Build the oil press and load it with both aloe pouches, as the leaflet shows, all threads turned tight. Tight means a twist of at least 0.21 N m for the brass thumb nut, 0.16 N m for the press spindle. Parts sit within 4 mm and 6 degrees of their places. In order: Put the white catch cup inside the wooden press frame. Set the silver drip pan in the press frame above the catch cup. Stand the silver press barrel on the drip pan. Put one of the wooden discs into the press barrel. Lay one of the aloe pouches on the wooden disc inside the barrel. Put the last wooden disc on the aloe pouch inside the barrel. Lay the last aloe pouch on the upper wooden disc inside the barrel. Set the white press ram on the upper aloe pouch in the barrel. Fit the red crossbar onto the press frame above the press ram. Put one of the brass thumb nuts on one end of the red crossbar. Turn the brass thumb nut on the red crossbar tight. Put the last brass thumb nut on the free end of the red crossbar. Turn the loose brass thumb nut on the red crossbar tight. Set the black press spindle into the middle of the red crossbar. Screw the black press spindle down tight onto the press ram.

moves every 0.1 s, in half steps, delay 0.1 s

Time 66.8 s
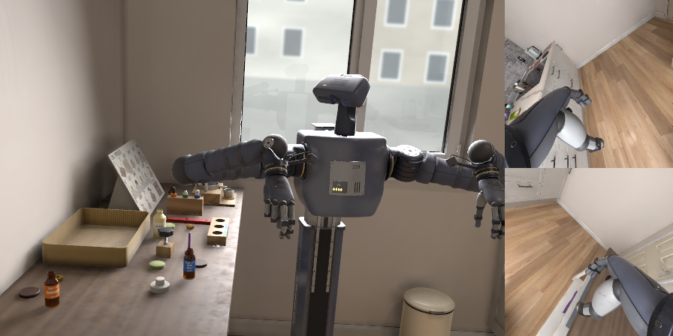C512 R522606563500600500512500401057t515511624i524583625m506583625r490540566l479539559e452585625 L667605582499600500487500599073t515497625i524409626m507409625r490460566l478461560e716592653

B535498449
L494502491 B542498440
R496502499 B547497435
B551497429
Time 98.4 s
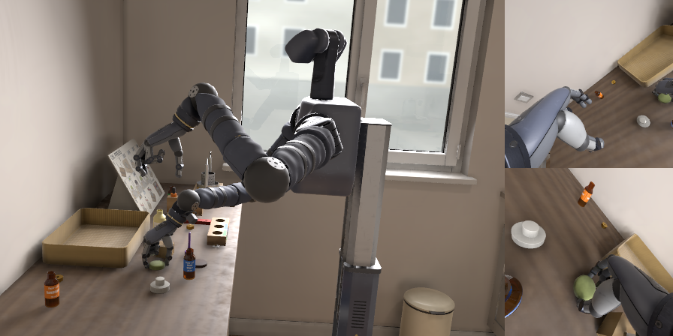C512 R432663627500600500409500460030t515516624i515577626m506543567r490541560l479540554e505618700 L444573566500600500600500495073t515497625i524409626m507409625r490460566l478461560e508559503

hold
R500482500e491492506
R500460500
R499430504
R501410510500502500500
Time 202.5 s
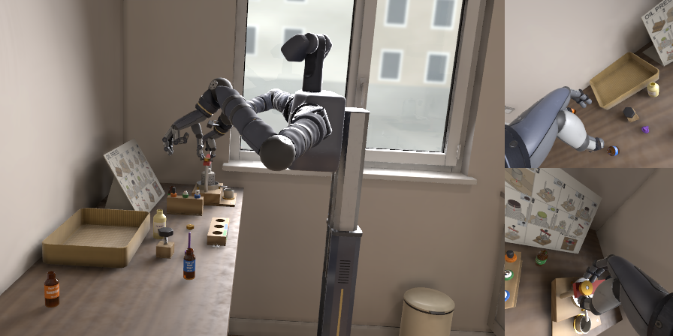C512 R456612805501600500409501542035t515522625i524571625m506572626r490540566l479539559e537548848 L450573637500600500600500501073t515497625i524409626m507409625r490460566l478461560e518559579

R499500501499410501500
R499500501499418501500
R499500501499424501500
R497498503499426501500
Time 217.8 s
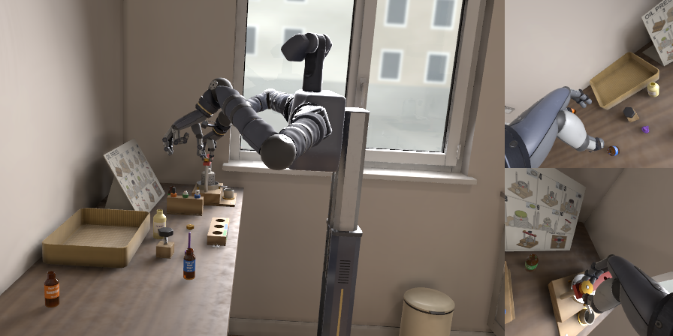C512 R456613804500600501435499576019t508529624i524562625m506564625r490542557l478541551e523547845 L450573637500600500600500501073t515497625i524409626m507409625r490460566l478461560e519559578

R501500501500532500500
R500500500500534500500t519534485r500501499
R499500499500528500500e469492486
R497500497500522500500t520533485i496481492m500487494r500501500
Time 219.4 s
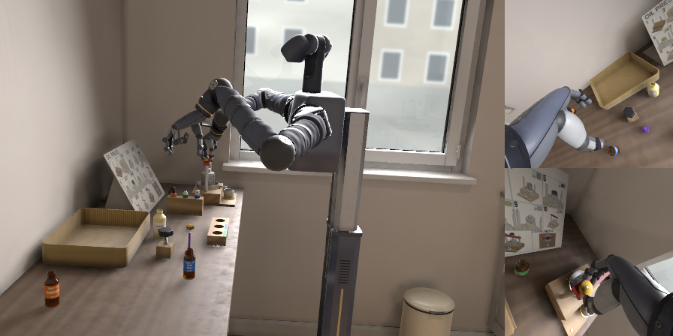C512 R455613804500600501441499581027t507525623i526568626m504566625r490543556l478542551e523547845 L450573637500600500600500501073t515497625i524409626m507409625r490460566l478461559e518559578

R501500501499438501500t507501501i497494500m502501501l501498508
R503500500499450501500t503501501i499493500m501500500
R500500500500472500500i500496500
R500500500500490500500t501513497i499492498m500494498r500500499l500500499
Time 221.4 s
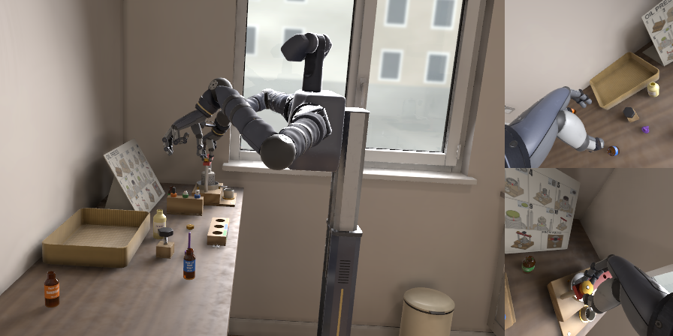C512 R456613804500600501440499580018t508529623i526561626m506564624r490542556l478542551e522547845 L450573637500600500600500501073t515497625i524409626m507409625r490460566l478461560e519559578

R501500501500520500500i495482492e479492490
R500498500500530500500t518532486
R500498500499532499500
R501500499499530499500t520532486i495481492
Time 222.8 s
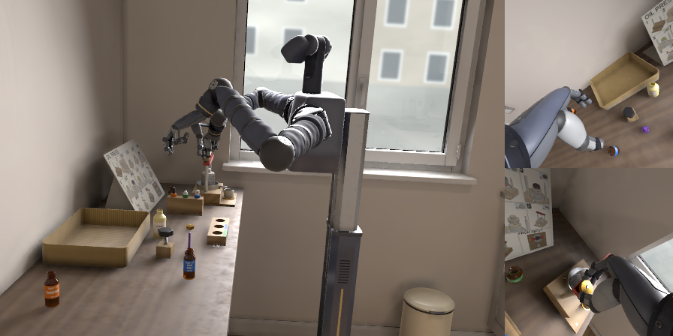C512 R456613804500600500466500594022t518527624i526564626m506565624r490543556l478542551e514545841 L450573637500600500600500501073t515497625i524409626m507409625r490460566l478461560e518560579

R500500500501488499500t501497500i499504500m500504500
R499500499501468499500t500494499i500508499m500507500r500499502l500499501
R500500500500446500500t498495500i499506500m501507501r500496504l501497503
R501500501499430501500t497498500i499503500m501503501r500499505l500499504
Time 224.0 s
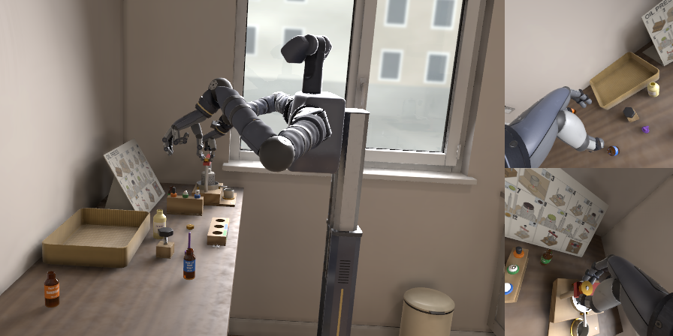C512 R455612804500600501413500549025t515525625i524565626m507565626r490540566l479539560e535550848 L450573637500600500600500501073t515497625i524409626m507409625r490460566l478461559e518560579

R501500499500530500500t504533487i498485494m499487493r500500497l500500497
R499500499500542500500t504535485i497483493m499486493l501500497
R497500500500546500500t505534486i497482493r500500497l501500497e445484484
R499498501500540500500r500500497
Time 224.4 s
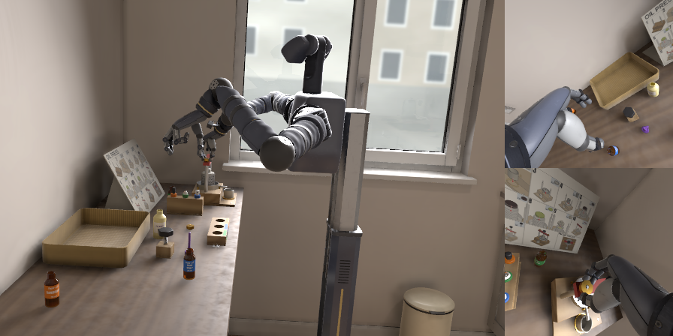C512 R456613804500600500426500568020t512529624i524563625m506564624r490540563l479539556e526548846 L450573637500600500600500501073t515497625i524409626m507409625r490460566l478461560e518559578

R500498500500530500500t509533486i497483494m499485494l500500498
R501498501500518500500t511534486r500500497l500500498
hold
R501498501501502499500t513533486r499501497l500501498
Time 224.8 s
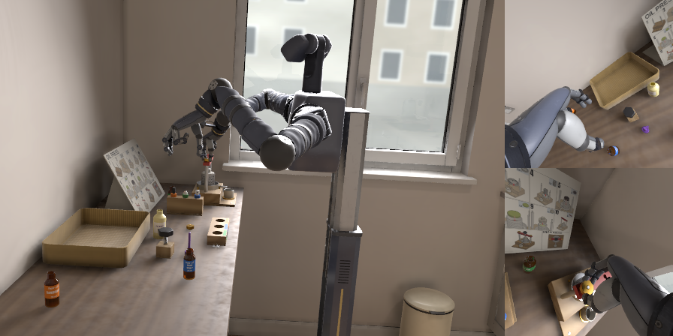C512 R455613804500600500440500580019t509529624i524562625m505564625r491540559l479539554e522547845 L450573637501600500600499501073t515497625i524409626m507409625r490460566l478461560e518559578

hold
hold
R501500501500520500500t513533486r500501499l500501499
R501500501500540500500
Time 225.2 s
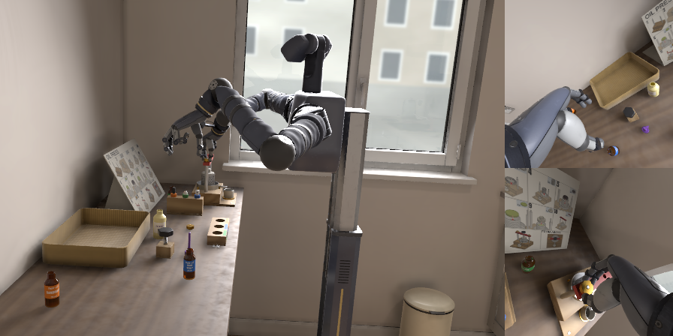C512 R456613804500600501442500581019t510529624i524563625m505564625r490541557l479540552e520547844 L450573637500600500600500501073t515497625i524409626m507409625r490460566l478461560e518559578

R500500500500546500500e455488480
R500500500500546500500t513534486i497482494r500501499l500501499
R501498501500536500500
R501500501500524500500
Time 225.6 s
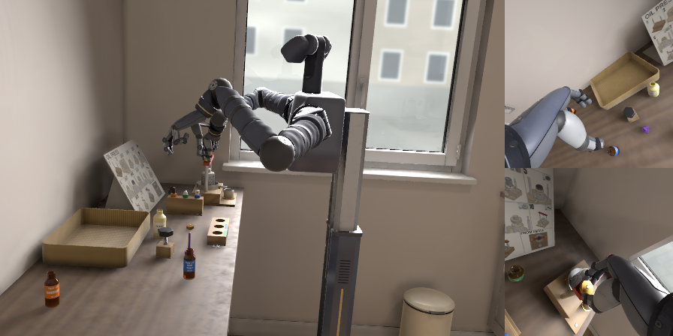C512 R456613804500600501471499596019t509530624i525562625m505564625r490542556l478542551e512545840 L450573637500600500600500501073t515497625i524409626m507409625r490460566l478461560e518560579

R500500500500512500500t516534486i495483493m500484493r500501500
hold
Rt518534485
hold
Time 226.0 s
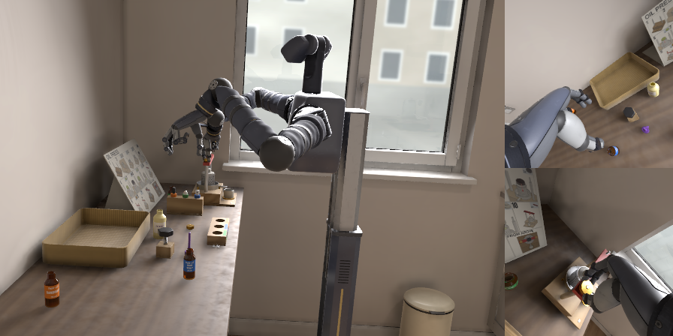C512 R456613804500600501477499597019t508529624i524562625m505564625r490543556l478542551e510545840 L450573637500600500600500501073t515497625i524409626m507409625r490460566l478461560e518560579

R501500501500506500500
R500500500500516500500t519534485
R500500500499526499500
R500500500499532499500t520535485i496482493
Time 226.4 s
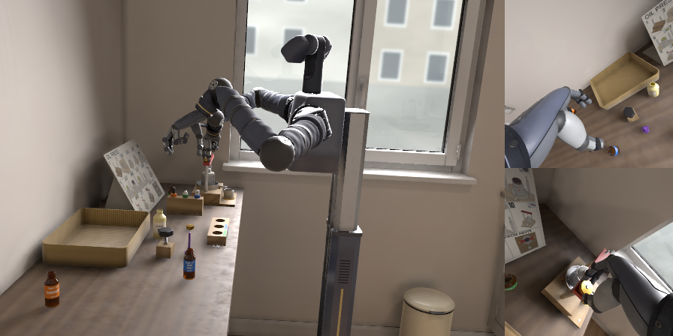C512 R456613804500600501484499599019t509529624i524562625m506564625r490543556l478542551e509545839 L450573637500600500600500501073t515497625i524409626m507409625r490460566l478461560e518560579

R500500500500532500500
R500500500500528500500
R503500500501522499500t513534485m500483492
R507498496500512497500t498522490i498484493m500482491
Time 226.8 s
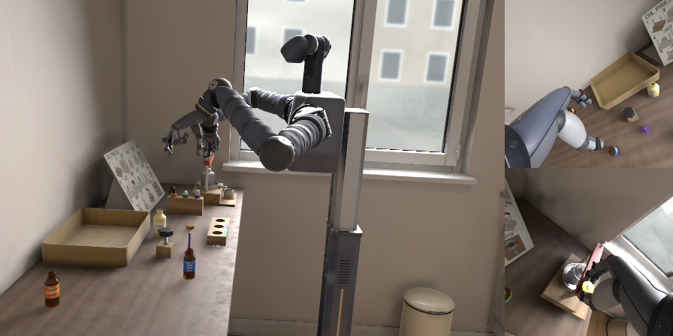C512 R455613805500600501505499600000t530547618i522558624m505563624r490543556l478542551e505546837 L450573637501600500600499501073t515497625i524409626m507409625r490460566l478461560e518560579

R507496490t490509496i499487495m500486494
hold
R506496486500500500500
Rt491510495i499486495m499486494
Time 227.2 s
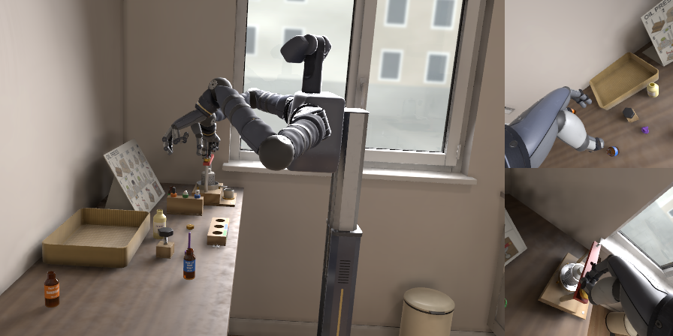C512 R455613806500600501509499600000t529553616i522557624m506559624r490543556l478542551e505546837 L450573638501600500600499501073t515497625i524409626m507409625r490460566l478461559e518560579

Ri499485495
Rt493509496i498486495
Rt492500500i499493497m499493496r500499502l500499501
Rt490481506i501507500m500506500r500499504l501498505
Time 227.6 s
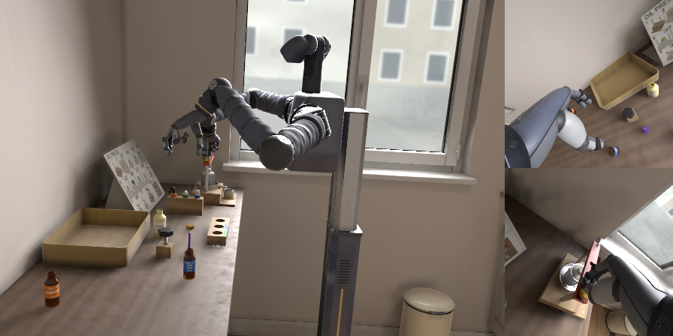C512 R455613806500600501509499600000t529553617i522557625m506559624r490543556l478542551e505546836 L450573638501600500600499501073t515497625i524409626m507409625r490460566l478461560e518560579

Rt490469508i501512501m500514501r500498507l501498508
Rt489467508i501514501m500515501r500499505l501498506
Rt487459508i501511501m500510501l500499504
Rt484454507r500500502
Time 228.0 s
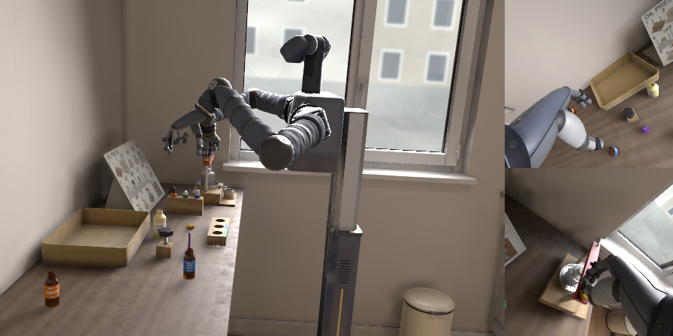C512 R455613807500600501510499599007t528549616i523570625m506573625r490541563l479539558e505546837 L450573638501600500600499501073t515497625i524409626m507409625r490460566l478461559e518560579

Rt482450506
Rt480446505r500500502
Rt478448504
Rt476449503r500499501
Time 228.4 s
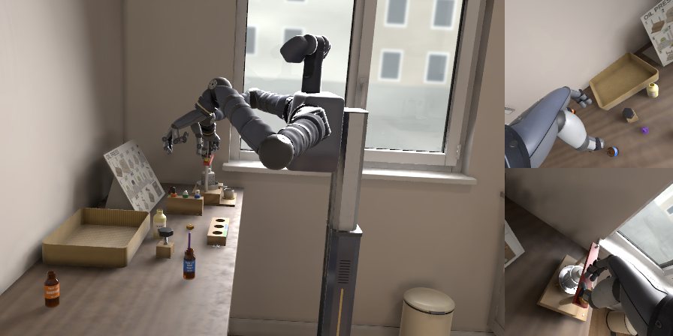C512 R454612809499600502511499599018t526542618i524574626m506575625r490541565l478539559e506546837 L450573639501600500600499501073t515497625i524409626m507409625r490460566l478461560e518560579

Rt475450502r500499501
Rt473451501
Rt472451501
Rt471452501
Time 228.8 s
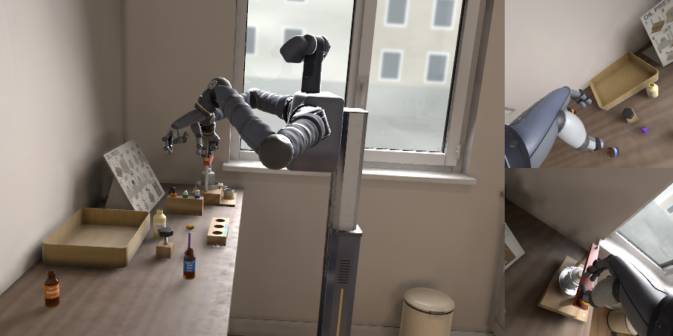C512 R454612809499600502512499599018t523541619i524574626m506575625r490540566l478539559e505546837 L450573639501600500600499501073t515497625i524409626m507409625r490460566l478461560e518560579

R514504466t471453500
R509502475t471454500
R503500486t471455499e500494500
R500498497t472457498
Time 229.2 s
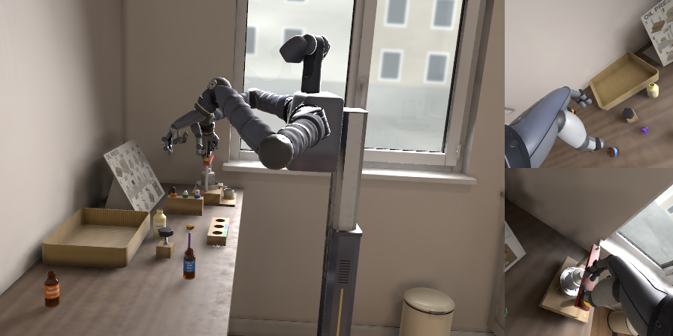C512 R452612810499600501511499599020t518540621i524574626m506575625r490540566l478539559e506545837 L449573639501600500600499501073t515497625i524409626m507409625r490460566l478461559e518560578

R499494501t475461498
R500482497t480464497
R506470489t483465497i500503500m500503500
R516462473t486471496 L506500492
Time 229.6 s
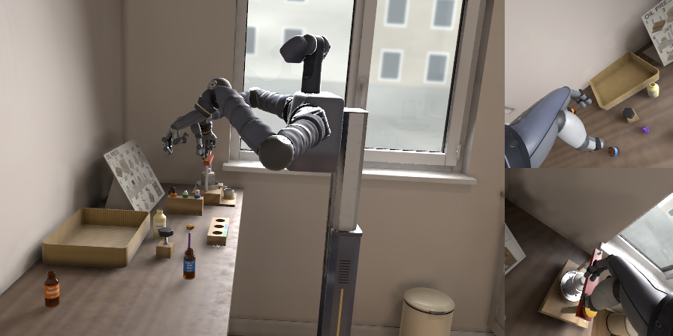C512 R450610813500600501510499600043t508517624i524574626m506575625r490540566l478539559e506544837 L450573638501600500600499501073t515497625i524409626m507409625r490460566l478461560e518560578

R526466466t499494499m500502500
R523478469t514513503
R516492476t516517504e493484493
R507498487e496484496
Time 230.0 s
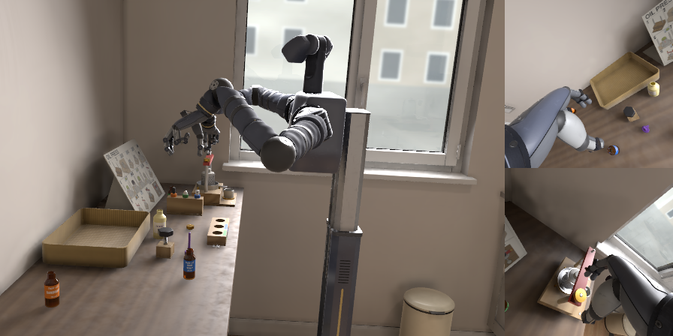C512 R455604806500600501509499600055t506507623i524577626m506578625r490540566l478539559e506542837 L451573637500600500600500501073t515497625i524409626m507409625r490460566l478461559e518560579

Rt506506500
Rt503503500
hold
R500496500
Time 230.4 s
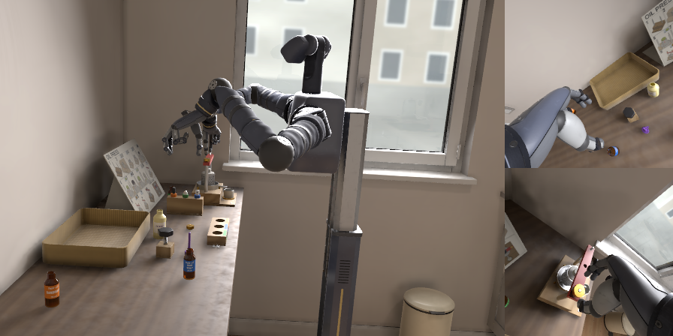C512 R456604804500600501509499600046t515516624i524577626m506578625r490540566l478539559e506541837 L450573637500600500600500501073t515497625i524409626m507409625r490460566l478461560e518560579

R499482499500498500500e501484499
R497466494500494500500i500499500e503470497 L500500500
R499466476500474500500t500501500m500499500e503474497
R499480456500452500500e501486499
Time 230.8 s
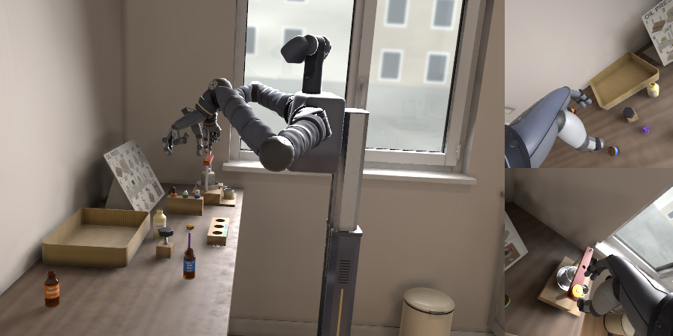C512 R455599803500600501504499600045t515517624i524576626m506578625r490540566l478539559e506537836 L450573637501600500600499501073t515497625i524409626m507409625r490460566l478461559e518560579

R495500443500438500500e496494496
R493518439499432499500e494500497
R493526436499428499500e494504497
R495526435499428499500e496504499
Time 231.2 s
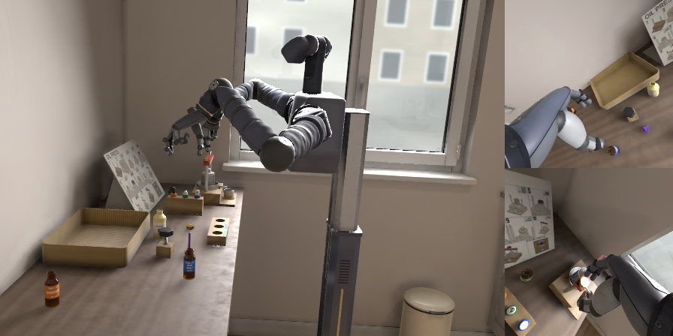C512 R454600791501600501458500591044t515517624i524576626m506577625r490540566l478539559e505536835 L450573637500600500600500501073t515497625i524409626m507409625r490460566l478461560e518560579

R495524435499428501500e500508503
R495522435499428501500e501508504
R495524435499428501500e501508504
R493526436499428499500e500510503
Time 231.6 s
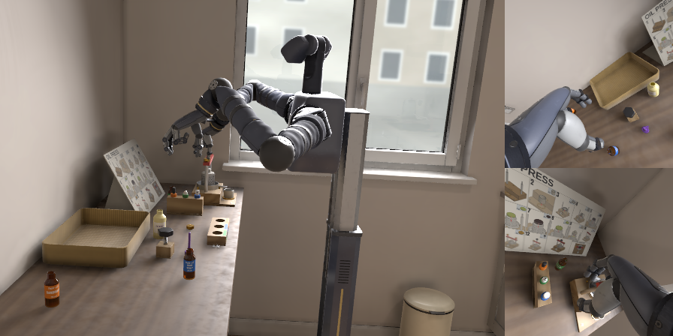C512 R453605776500600501416500555044t515517624i524576626m506577625r490540566l478539559e504538835 L450573637500600500600500501073t515497625i524409626m507409625r490460566l478461559e518560579

R493524436499428499500e500510503
R493524436497428500500e500508503
R493524436497428500500e494508497
R493524436499428501500e490506496
